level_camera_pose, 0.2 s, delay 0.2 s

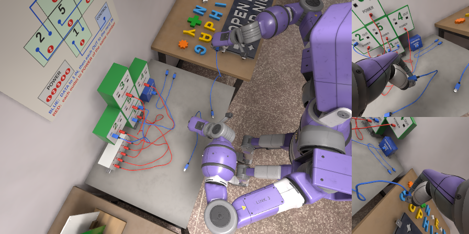R 200 847 682, 7 94 34, -98 0 21, 1, tips 16 37 124, 16 61 125, 6 45 63, -10 43 55. L 97 937 315, 9 98 19, 91 0 -43, 2, tips 15 -36 124, 16 -60 125, 7 -45 63, -11 -43 55. Base. Camera 1094, -1 93 36, 100 1 0
R550712421507594534402500521001t500500500i500500500m500500500r500500500 L524734329509598519591500457002t500500500i500500500m500500500r500500500 B500500500

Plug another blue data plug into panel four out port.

R550712421507594534402500521000t503524490i505476490 L518751325511596525591500459000t504475489i504524489
